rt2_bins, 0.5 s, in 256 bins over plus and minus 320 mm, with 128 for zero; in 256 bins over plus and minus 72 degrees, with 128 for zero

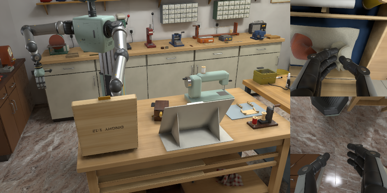R 418 -301 958, 1 0 -100, 72 70 1, 45, tips 0 -32 145, 23 31 147, 0 30 147, -23 30 146. L 620 557 830, 12 8 -99, -60 80 -1, 4, tips 0 10 144, 23 -10 146, 0 -12 147, -23 -11 147. Base. Camera 1675 1316 1675, -80 -44 -41, -46 89 -4

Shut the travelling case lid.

0 128 128 128 128 128 128 165 128 128 128 128 128 128 128 128 128 128 128 128 126 127 146 128 128 127 156 128 136 128 128 121 128 128 120 128 128 120 128 128 128 128
